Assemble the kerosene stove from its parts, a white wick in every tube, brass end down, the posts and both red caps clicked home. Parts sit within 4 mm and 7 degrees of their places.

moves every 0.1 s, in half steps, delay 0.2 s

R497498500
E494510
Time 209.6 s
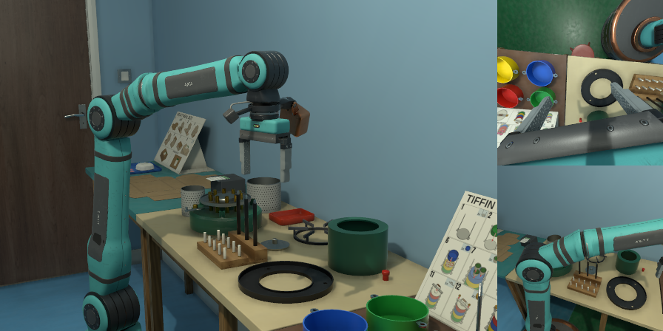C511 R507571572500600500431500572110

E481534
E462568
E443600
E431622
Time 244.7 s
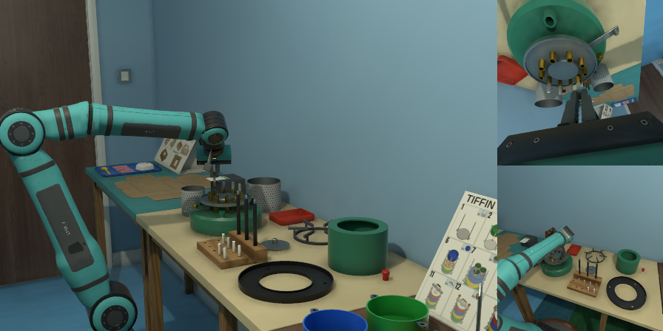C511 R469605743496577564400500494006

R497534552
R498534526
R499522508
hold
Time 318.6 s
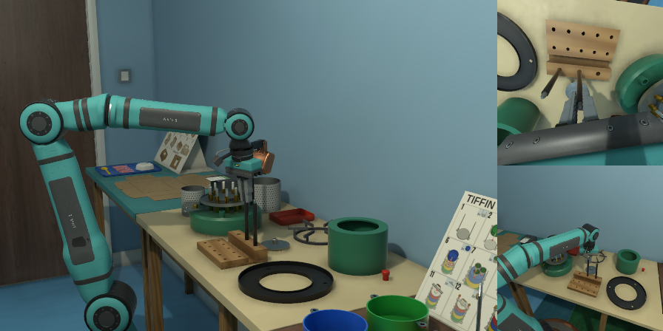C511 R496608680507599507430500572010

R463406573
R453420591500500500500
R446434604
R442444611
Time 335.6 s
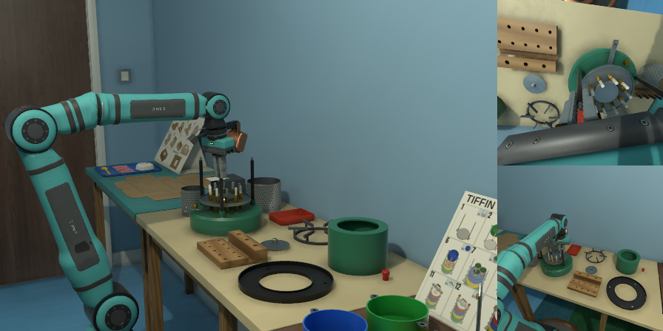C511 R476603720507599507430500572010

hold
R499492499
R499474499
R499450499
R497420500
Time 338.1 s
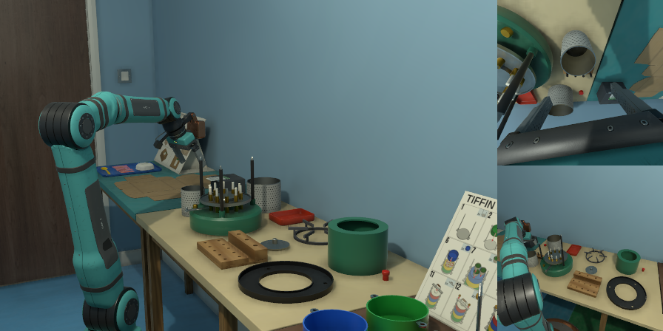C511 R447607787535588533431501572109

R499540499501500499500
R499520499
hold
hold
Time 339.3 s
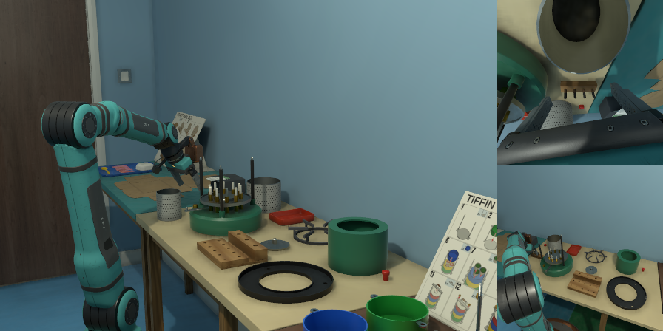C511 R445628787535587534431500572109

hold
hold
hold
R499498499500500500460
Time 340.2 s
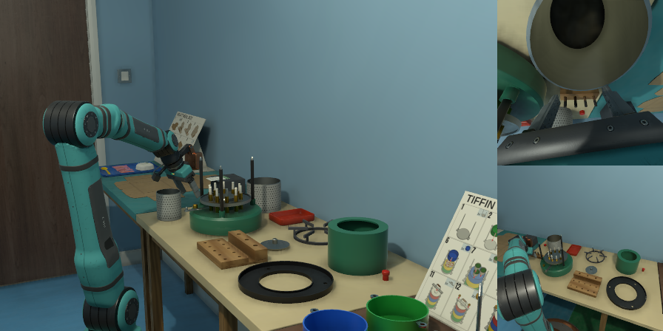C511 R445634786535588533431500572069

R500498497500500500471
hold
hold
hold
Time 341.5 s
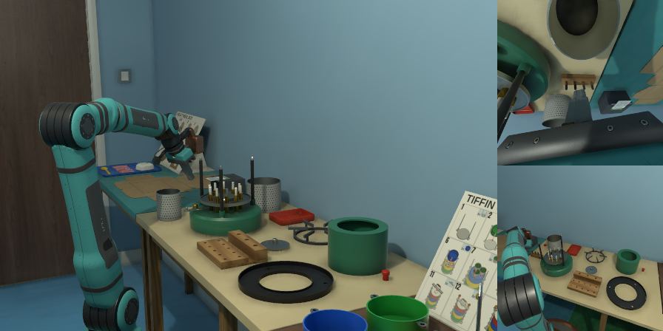C511 R446616786535588533430500572000

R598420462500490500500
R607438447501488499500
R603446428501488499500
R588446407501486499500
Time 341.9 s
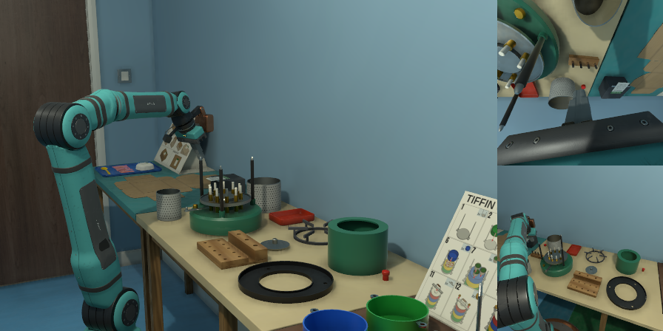C511 R460596781532588535426500568000

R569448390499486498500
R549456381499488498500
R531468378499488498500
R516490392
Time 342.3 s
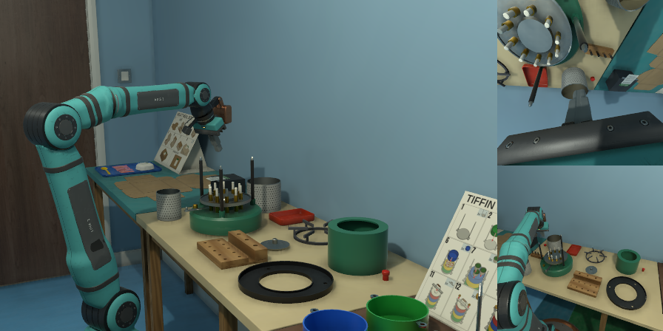C511 R474588769529588538422499562000

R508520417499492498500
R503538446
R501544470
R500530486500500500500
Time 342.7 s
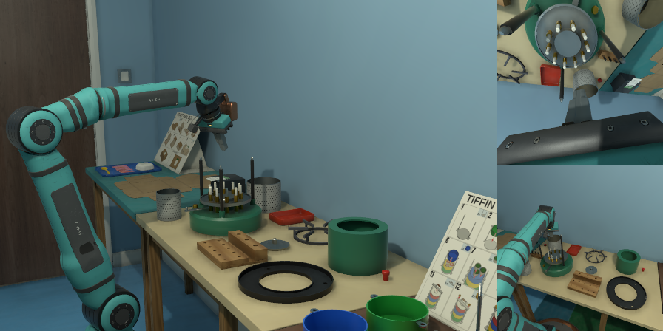C511 R478586750528587540418500557000

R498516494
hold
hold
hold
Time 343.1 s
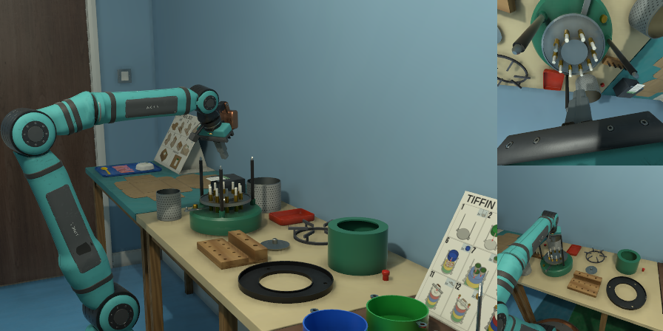C511 R479592747527588540418500557000

R496484501500500500540
R489470505500498500540
R465454517500496500540
R439448532500494500540
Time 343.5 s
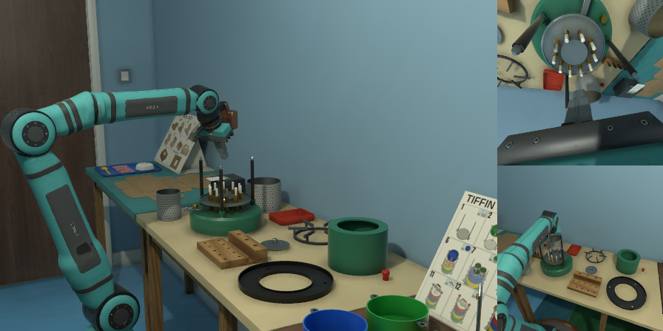C511 R478591747527588540418500557009

R410456546500490500540
R393470556500488500540
R383486563500488500530
R380498564500488500500
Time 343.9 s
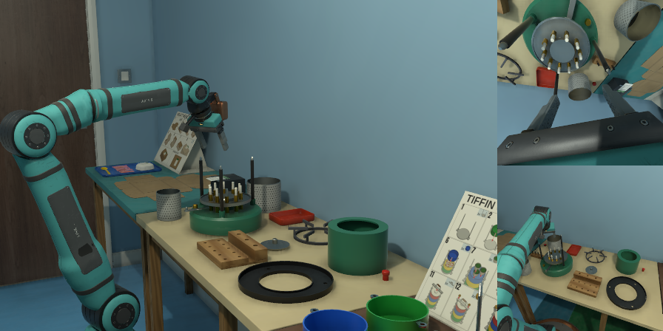C511 R468584753526588540415500553090

R378512565501486502500
R382526563501486502500
R387546559501488502500
R398566555501488502500
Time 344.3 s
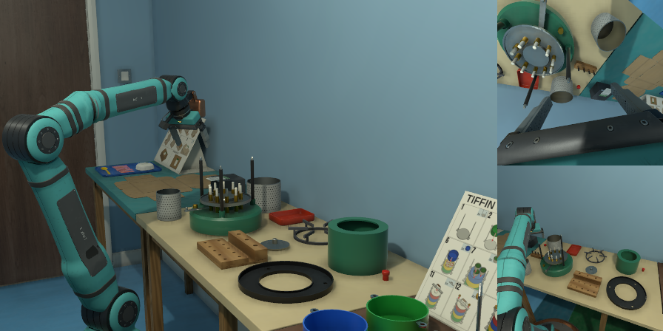C511 R448584764523588542412501547110

R412586548503490501500
R427604537501492502500
R446614527501494502500
R462616517
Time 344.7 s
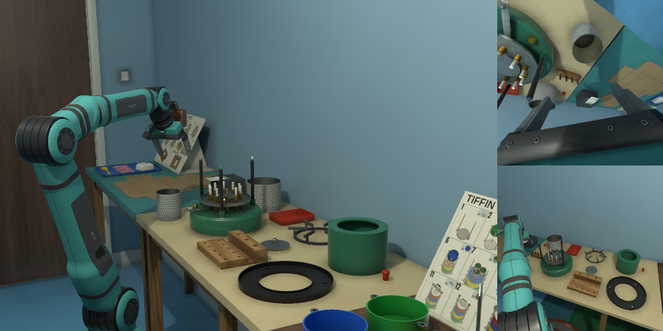C511 R432595773521588543409501542110

R476604510501496502500
R486586504
R492562501
R496542500
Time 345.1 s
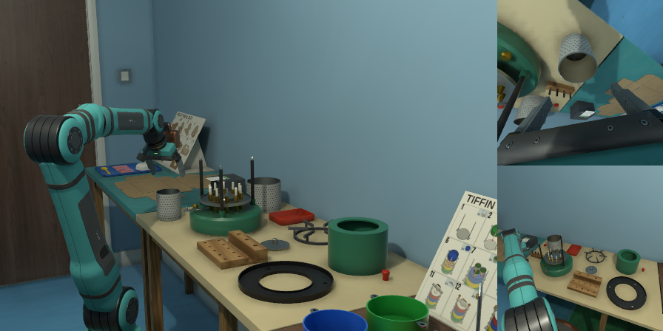C511 R426614776519588544408500539110

R497522499
hold
hold
hold
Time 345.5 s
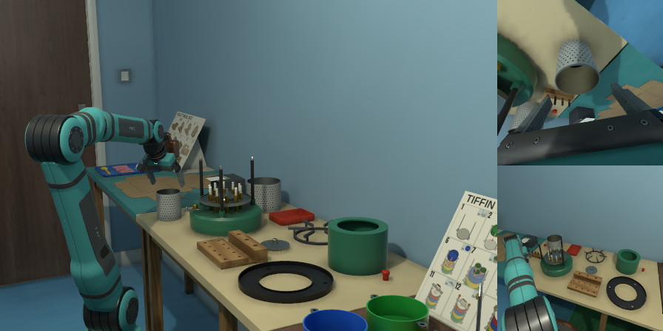C511 R425621776519588544408500539110

R499514498
R499530498
R499550498
R499558498
R499552498
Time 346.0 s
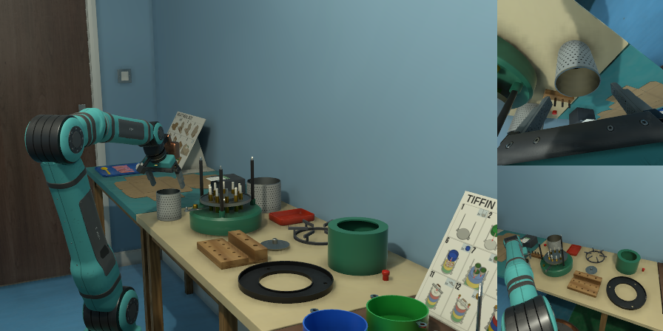C511 R425623776518588544408500539110

R499538498
R499520498
hold
hold
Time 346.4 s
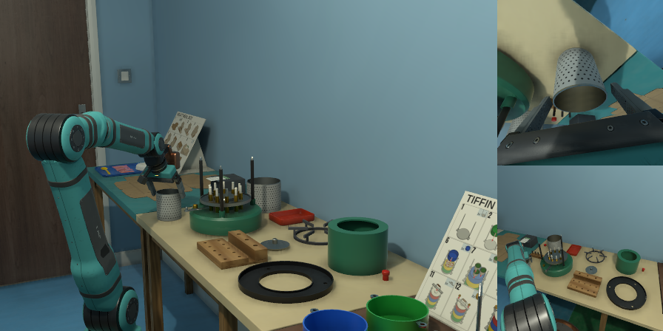C511 R425633776518588544408500539110

hold
R499498498500500500460
R499498498500500500460
R499498498500500500460
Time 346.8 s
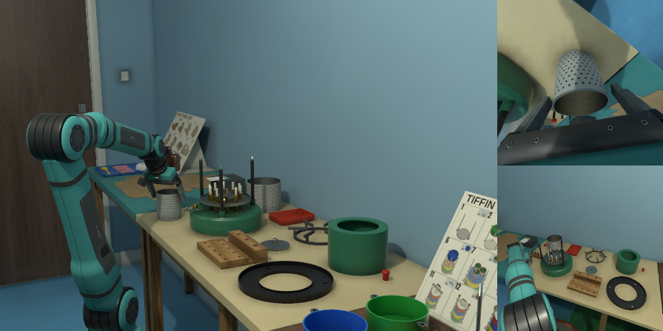C511 R425634776518588544408500539110

R497498499500500500490
R498490501500500500490
R498476501500500500490
R500448496
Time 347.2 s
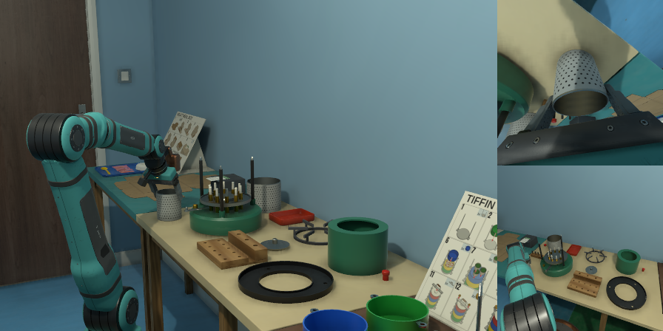C511 R425634776518588544408500539087

R502416488
R506392474
R511382454
R517392428
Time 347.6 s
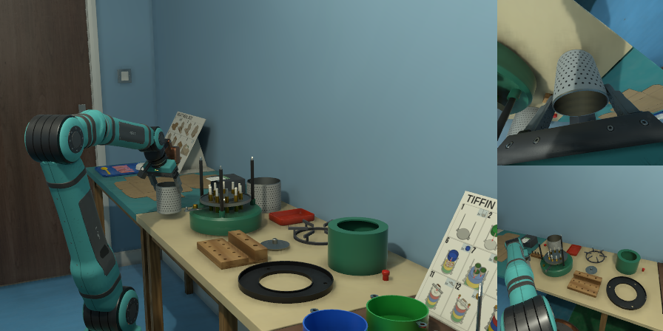C511 R426625775518588544408500539087

R523410404
R532428389
R541440385
R554446395
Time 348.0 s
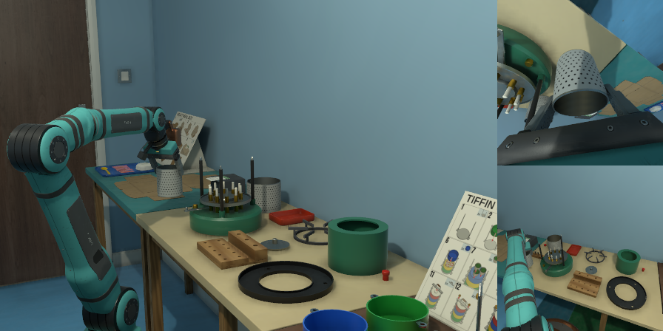C511 R429607763518588544408499539087

R565448412
R575450430
R590450450
R605448467
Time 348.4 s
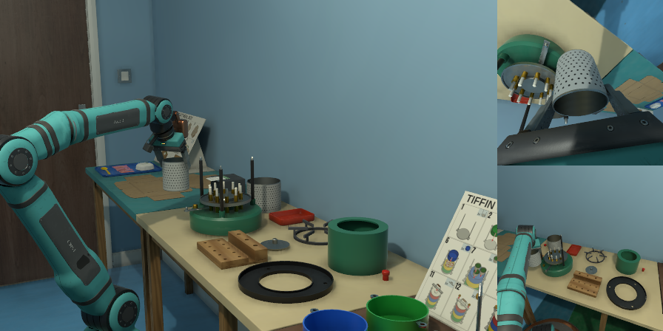C511 R438598746518588545408499539087

R619448489499502498500
R627450508
R627460523
R622474531
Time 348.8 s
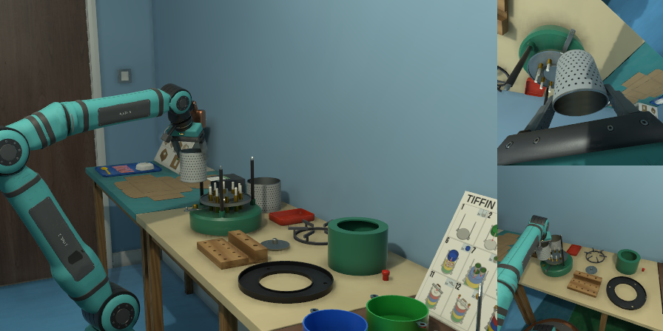C511 R455589741518588545408499539087

R601500529
R575526523
R542538513
R519536505
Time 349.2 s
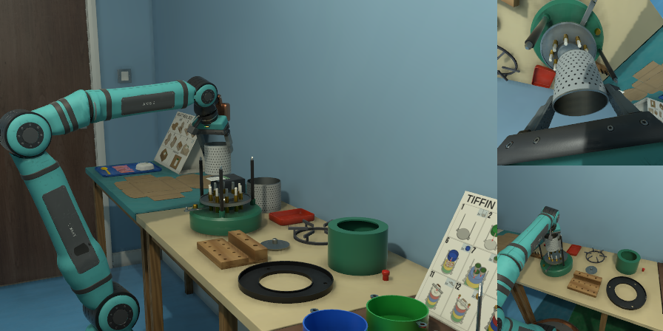C511 R474586746518588544408500539087

R506524500
hold
hold
hold
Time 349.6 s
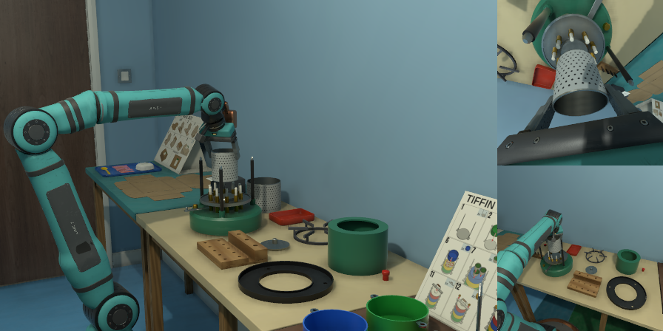C511 R478592747519588544408500539087

R497498499
hold
R497502499
R497516497
R497530497
R497544497
R498552496
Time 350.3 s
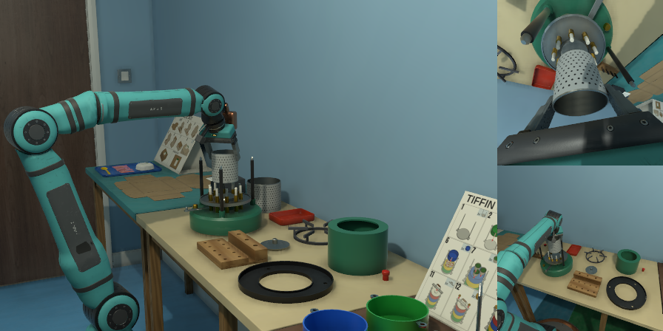C511 R478593747519588544408500539087

R498554496
R499548498
R497538499
R497526499
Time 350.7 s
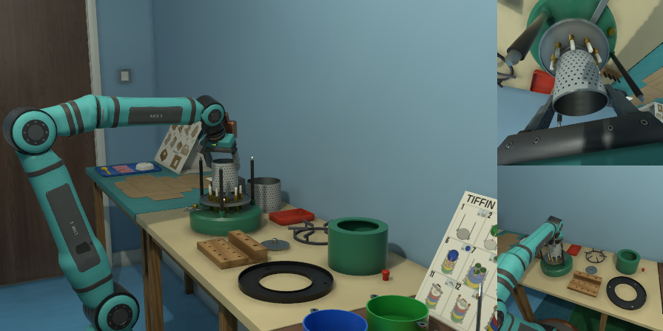C511 R478602747519588544408500539087

R497520499
R497514499
hold
hold
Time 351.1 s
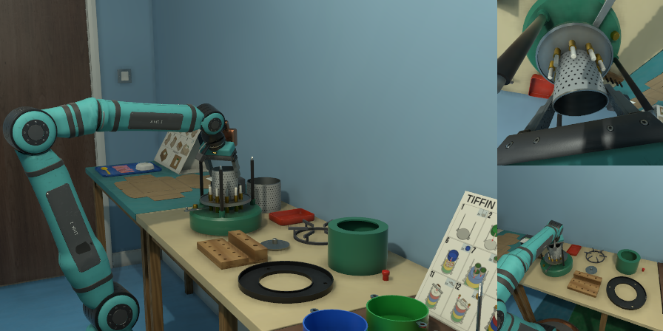C511 R478608747519588544408500539087

hold
R499500498502500499517
hold
hold
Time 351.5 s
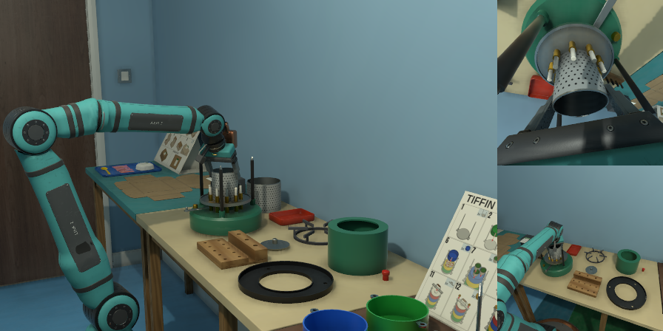C511 R478609747519588544408500539087

hold
R497492499
R497478499
R497454499
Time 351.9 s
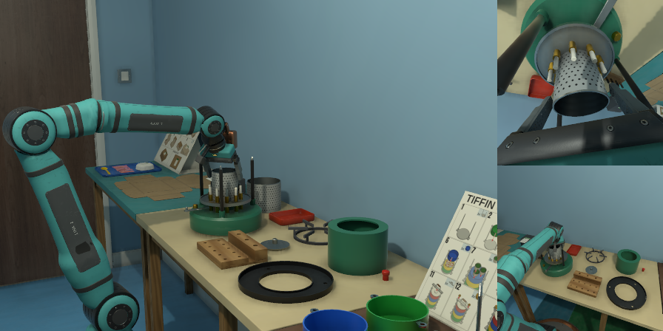C511 R478609747519587545408500539104

R501424502
R505402513498502501500
R515400539498506501500
R525414568496512502500
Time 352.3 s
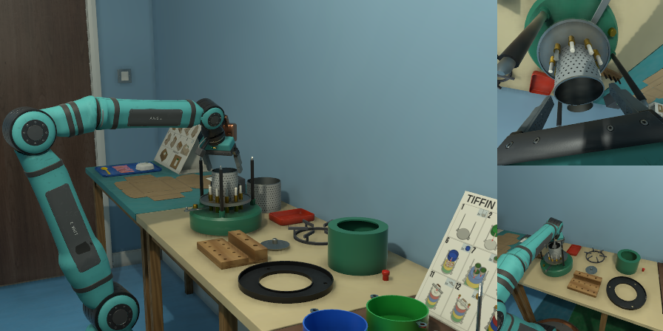C511 R478601747519587545408500539104

R534444597496516502500
R539472614496520502460
R543496624496520502460
R543512627496522502460
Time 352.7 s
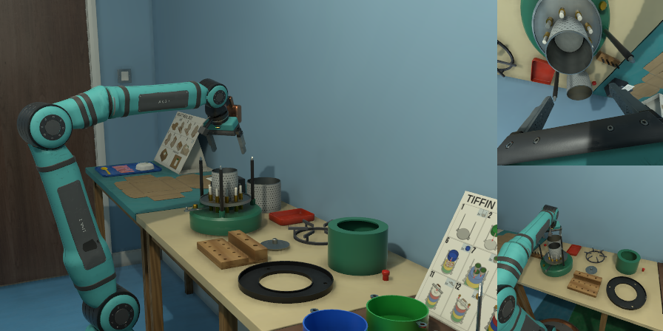C511 R483587759521589541411500546104

R542524626497522502460
R541532623497522502463
R542538621497520502500
R540546619497520502500
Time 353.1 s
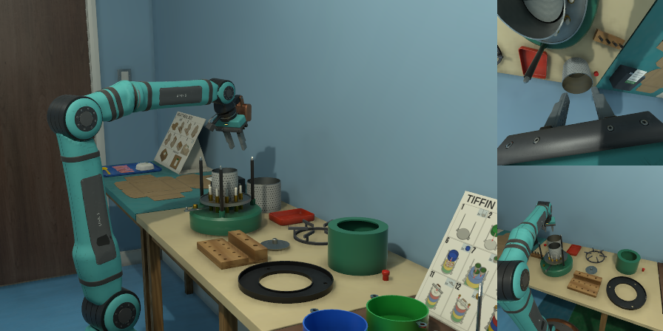C511 R490590780525590536418500557031

R540556613497518502500
R536568605497518503500
R533580591498516504500
R525586572500512503500
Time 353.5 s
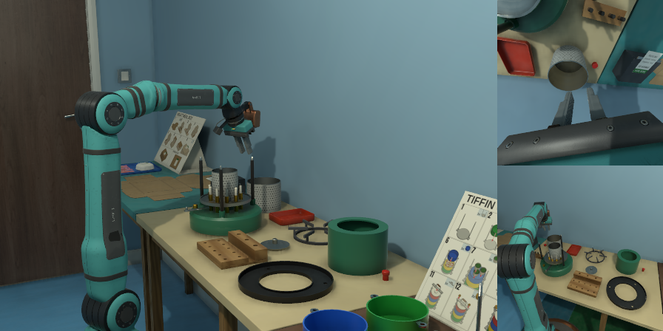C511 R498598800527591530425501566025

R517582550500508500500
R510572530500504500500
R504554513
R501536504500502500500
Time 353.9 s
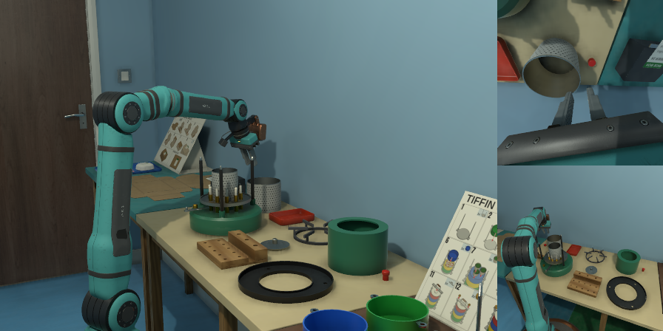C511 R502613813528592527430500571025

R500516500
hold
R500500497
hold
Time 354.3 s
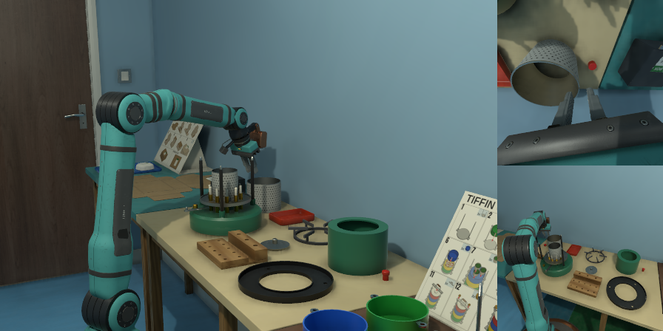C511 R502619814528592527430500572025

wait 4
R500496497
hold
hold
hold
R499510499
R499524499
R499542499
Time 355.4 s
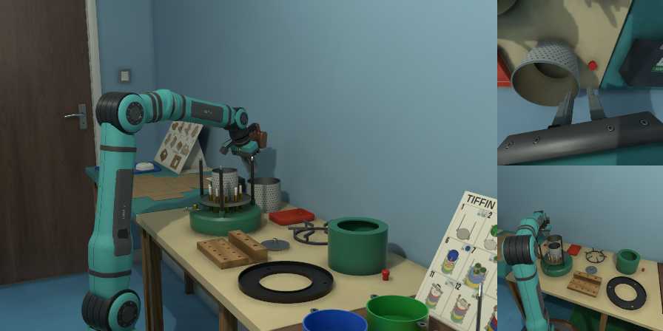C511 R502619814528592527431500572025

R499550499
R499544499
R499534499
R500518497
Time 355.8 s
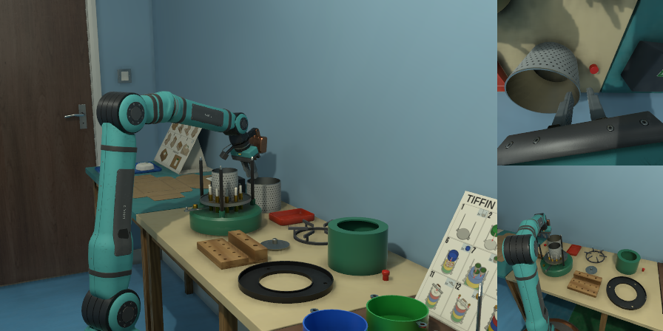C511 R502625814528592527430500572025

hold
hold
R499498499
R499498499500500500474
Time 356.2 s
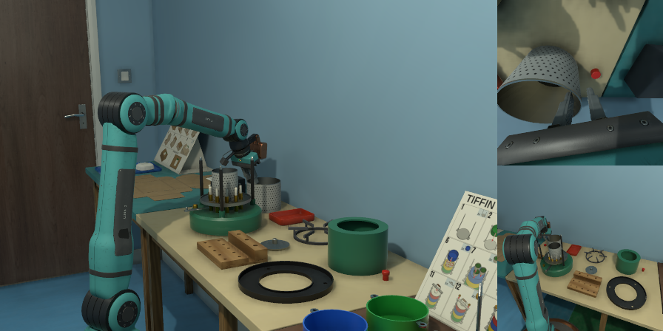C511 R502630814528592527430500572025

hold
hold
hold
R499490499
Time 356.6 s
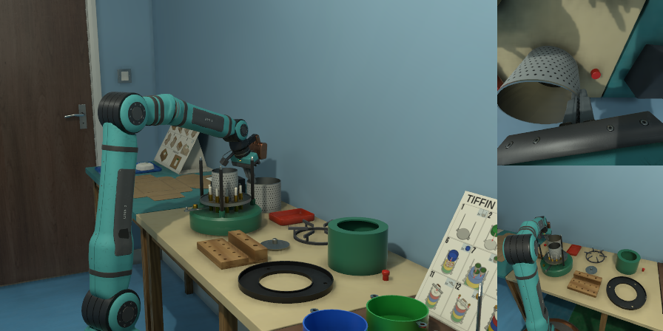C511 R502630814528592527430500572002

R499476499
R499448499
R500418497
R500390497
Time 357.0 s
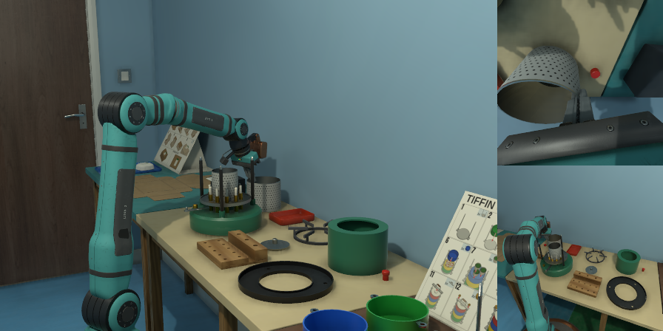C511 R502628814528592527431500572002

R497374494
R494364489
R488364480
R484366471
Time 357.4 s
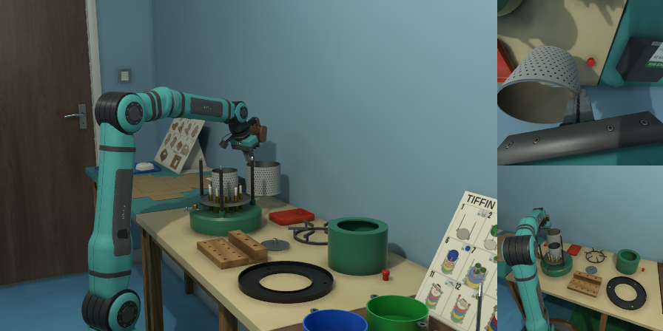C511 R502611813528592527431500572002

R477372461
R470376451
R462384438
R455394429
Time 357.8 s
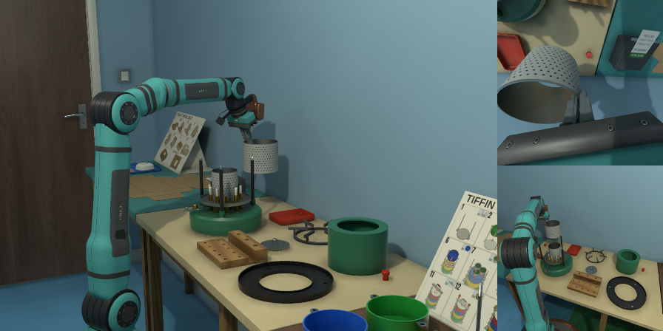C511 R499588809528592527430500572002

R448406416
R442418408
R436432399
R435444395
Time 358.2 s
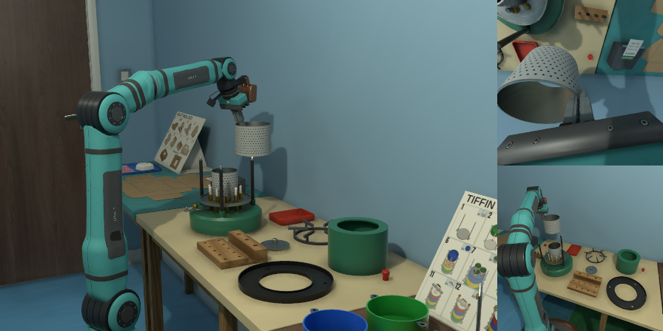C511 R492571796528592527431500572002

R432452392
R432466389500500500500
R429484386
R435512395
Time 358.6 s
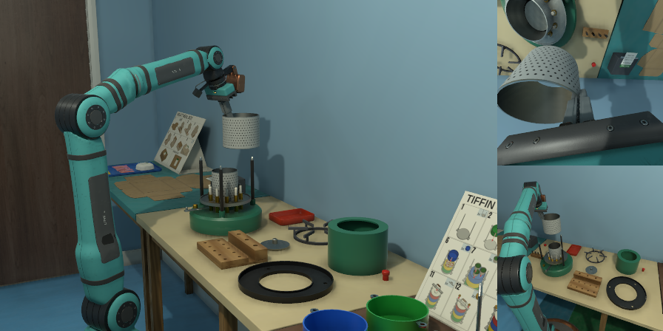C511 R479561777528592527430500572002

R445542410
R459564436
R474572458
R486564478
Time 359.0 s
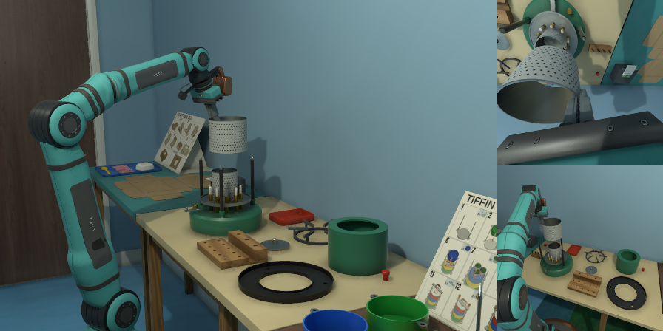C511 R470565762528592528430500572002

R494548489
R497530494
R497514497
hold
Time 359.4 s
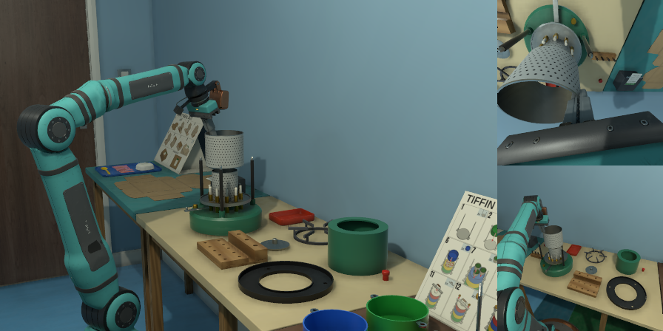C511 R468576758528592527430500572002

hold
hold
R500512497
R499530496499500499500
R499556496
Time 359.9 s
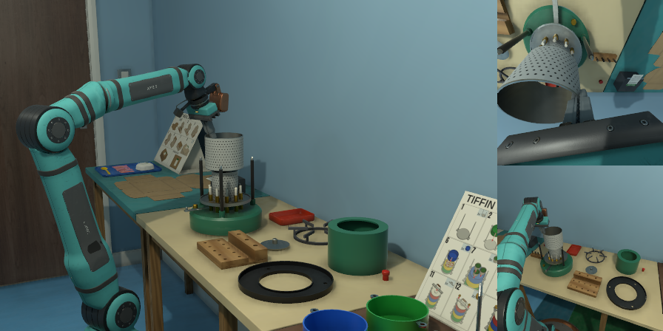C511 R468577758528592527430500572002

R497576497
R499582499
R499576499
R499558499
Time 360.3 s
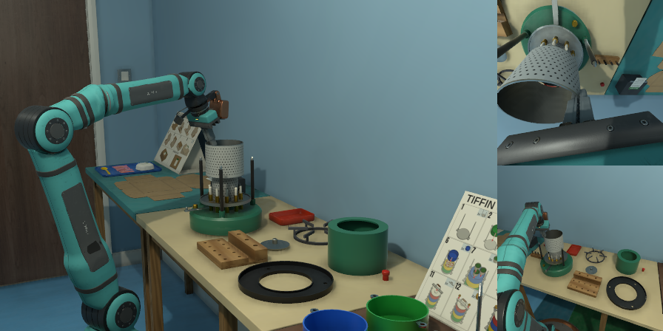C511 R468585758528592527430501572002

R497540497
R497522497
hold
R499500499
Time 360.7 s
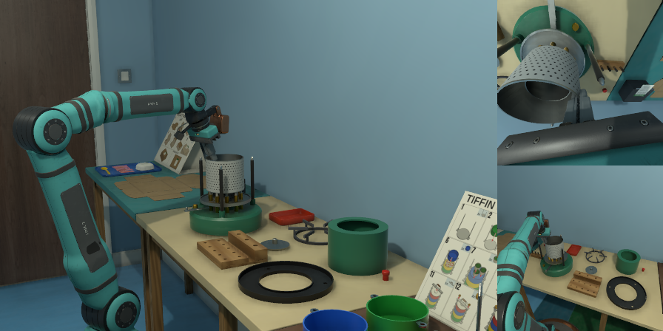C511 R468597758528592527430501572002

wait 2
R499500499
R499504499
R499508499
R499510499
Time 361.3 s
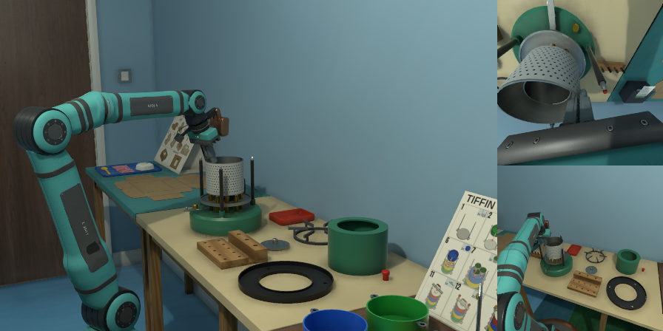C511 R468598758528592527430501572002

R499510499
R499510499
R499510499
R499510499
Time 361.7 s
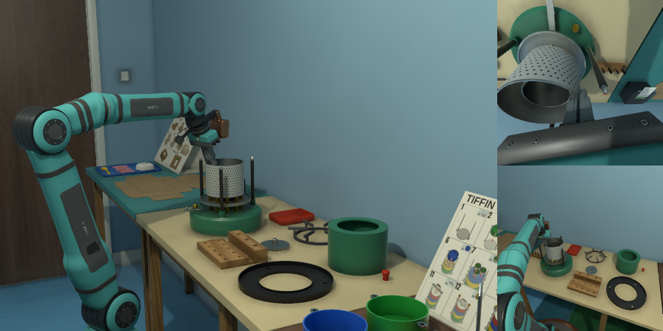C511 R468600758528592527430501572002

R499510499
R499512499
R499512499
R500510497
